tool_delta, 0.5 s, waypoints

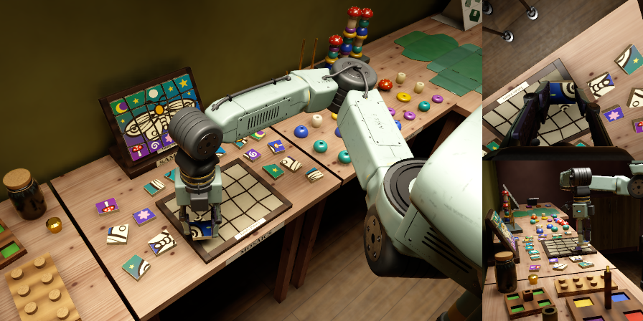R -61 666 507, 0 100 0, -99 0 -11, 43. Base. Camera 1418, 2 69 73, 100 -3 0

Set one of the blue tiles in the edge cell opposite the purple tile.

R402388500501500592493 B500500500
